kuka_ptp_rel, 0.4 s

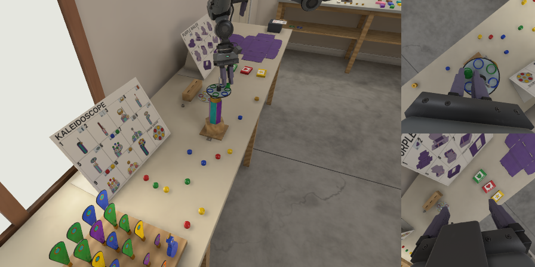R joints 9 10 -20 108 17 -107 38, 479 -204 372, 16 -10 -98, -56 -83 -1, 94. L joints 74 29 -122 90 -71 -9 105, 358 261 240, -23 26 -94, 75 66 0, 20. Torso joints 746. Base. Camera 106 1159 778, 29 -68 -67, -92 -38 -1

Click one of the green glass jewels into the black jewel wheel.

L: PTP_REL {A1 -1.28, A2 -0.87, A3 -0.17, A4 -2.11, A5 0.93, A6 -0.19, A7 -0.91}
L: GRIP(0.0)
